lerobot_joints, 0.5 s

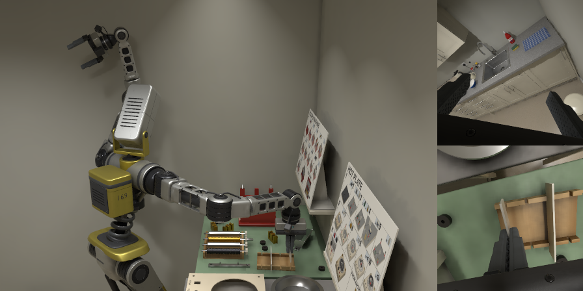R joints 83 94 -87 79 -89 86 121, 325 -613 931, 0 0 -100, -70 72 0, 2. L joints 150 -9 12 42 15 105 120, -21 277 1624, -78 47 -42, 59 31 -75, 110. Torso joints 406. Base. Camera -906 -1544 1806, 65 70 -29, 73 -68 -1
{"right_j1.pos": 83.1, "right_j2.pos": 93.5, "right_j3.pos": -87.5, "right_j4.pos": 78.8, "right_j5.pos": -88.8, "right_j6.pos": 85.7, "right_j7.pos": 121.0, "right_grip.pos": 2, "left_j1.pos": 150.4, "left_j2.pos": -8.9, "left_j3.pos": 11.5, "left_j4.pos": 41.8, "left_j5.pos": 14.5, "left_j6.pos": 104.5, "left_j7.pos": 119.6, "left_grip.pos": 100, "t1.pos": 406.2, "forward.pos": 0.0, "left.pos": 0.0, "turn_left.pos": 0.0}

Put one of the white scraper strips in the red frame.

{"right_j1.pos": 86.2, "right_j2.pos": 87.4, "right_j3.pos": -80.2, "right_j4.pos": 87.7, "right_j5.pos": -91.3, "right_j6.pos": 96.1, "right_j7.pos": 101.8, "right_grip.pos": 0, "left_j1.pos": 150.3, "left_j2.pos": -8.9, "left_j3.pos": 11.5, "left_j4.pos": 42.0, "left_j5.pos": 14.5, "left_j6.pos": 104.5, "left_j7.pos": 119.6, "left_grip.pos": 100, "t1.pos": 406.5, "forward.pos": -0.1, "left.pos": 0.0, "turn_left.pos": 0.0}
